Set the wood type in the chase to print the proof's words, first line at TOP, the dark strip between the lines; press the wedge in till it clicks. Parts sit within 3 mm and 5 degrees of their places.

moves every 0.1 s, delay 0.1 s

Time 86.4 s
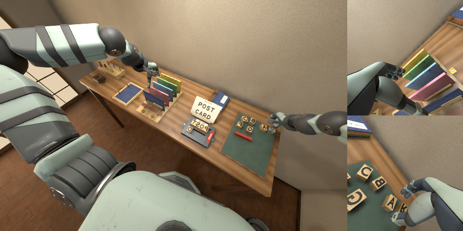C558 R625628318500600500549500587043t512512604i520567605m505568606r492534555e617543237 L477597364500600500463499407081t513510603i518411604m503411605r489410602e413531302

R520503499
R513504499500500500500
R507503499
hold
hold
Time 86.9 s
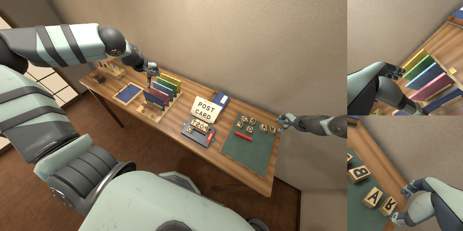C558 R636631318500600500549500587043t512512604i520567605m505568606r492534555e619546236 L477597364500600500463499407081t513510603i518411604m503411605r489410602e413531302

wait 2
R499499500
R498499500
R498499500
hold
R499499499
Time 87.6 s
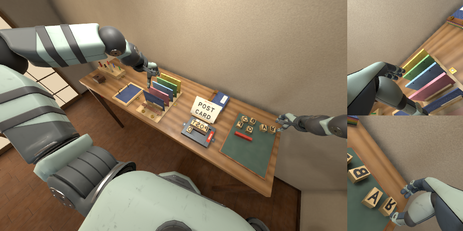C558 R635631318500600500549500587043t512512604i520567605m505568606r492534555e619546236 L477597364500600500463499407081t513510603i518411604m503411605r489410602e413531302

hold
hold
R500506499
R499513498
R499515498
R500513499
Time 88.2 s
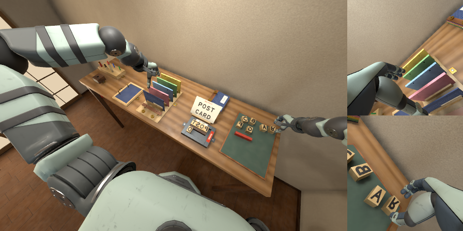C558 R635634318500600500549500587043t512512604i520567605m505568606r492534555e619547237 L477597364500600500463499407081t513510603i518411604m503411605r489410602e413531302

R500510499
R499507499t500502500i500499500m500498499
R499504499t500505500i500495500m500494499
R499502499t500509500i500492500m500491500
Rt500507500i500492500
